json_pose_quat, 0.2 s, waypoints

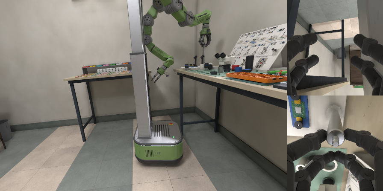R 494 201 1032, 0 1 -100, 96 27 0, 20, tips 18 -17 146, 18 19 146, -18 4 146, -18 -7 146. L -11 205 731, -67 7 -74, -11 -99 0, 50, tips 18 33 147, 18 -33 147, -18 -33 147, -18 33 147. Base. Camera 47 -1208 943, -13 96 -26, 99 11 -8
{"right": {"position": [0.494, 0.201, 1.032], "rotation": [0.002, -0.603, -0.798, -0.005], "gripper": 0.020, "thumb": [0.018, -0.017, 0.146], "index": [0.018, 0.019, 0.146], "middle": [-0.018, 0.004, 0.146], "ring": [-0.018, -0.007, 0.146]}, "left": {"position": [-0.011, 0.205, 0.731], "rotation": [0.021, -0.931, 0.050, 0.360], "gripper": 0.050, "thumb": [0.018, 0.033, 0.147], "index": [0.018, -0.033, 0.147], "middle": [-0.018, -0.033, 0.147], "ring": [-0.018, 0.033, 0.147]}, "base": [0.000, 0.000, 0.000]}

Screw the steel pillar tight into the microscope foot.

{"right": {"position": [0.496, 0.201, 1.031], "rotation": [0.003, -0.553, -0.833, -0.004], "gripper": 0.018, "thumb": [0.018, -0.018, 0.146], "index": [0.018, 0.020, 0.146], "middle": [-0.018, 0.005, 0.146], "ring": [-0.018, -0.008, 0.146]}}
